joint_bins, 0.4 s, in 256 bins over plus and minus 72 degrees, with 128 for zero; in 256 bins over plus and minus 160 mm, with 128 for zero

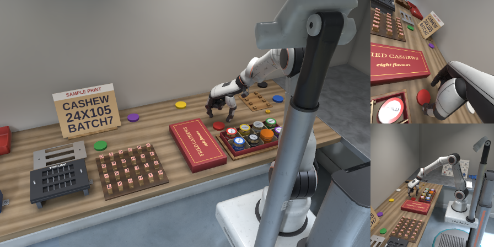R joints 17 15 113 36 52 -110, 599 -29 62, 1 0 -100, 70 71 0, 38, tips 21 25 177, 21 108 179, 9 61 105, -14 57 94, -30 56 84. Torso joints 443. Camera -435 537 914, 74 -29 -61, -35 -93 1

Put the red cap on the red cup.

128 133 130 135 124 121 79 128 127 128 128 129 128 128 128 128 128 128 128 128 128 128 128
